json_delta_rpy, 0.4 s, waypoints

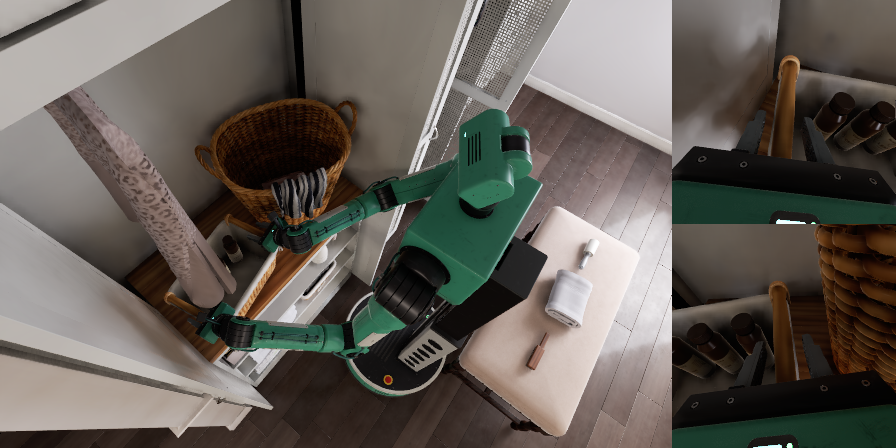R 615 255 516, 86 17 -48, 19 -98 1, 45. L 555 575 515, 85 16 -50, 18 -98 0, 45. Camera 62 574 1636, 27 -40 -87, -79 -61 3

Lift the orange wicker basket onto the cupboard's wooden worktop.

{"right": {"position": {"x": -39.5, "y": -9.3, "z": 13.3}, "rotation": {"roll": -0.1, "pitch": 0.1, "yaw": 0.9}, "grip": 0.54}, "left": {"position": {"x": -40.3, "y": -6.9, "z": 10.8}, "rotation": {"roll": -0.1, "pitch": 0.1, "yaw": 0.0}, "grip": 0.54}}
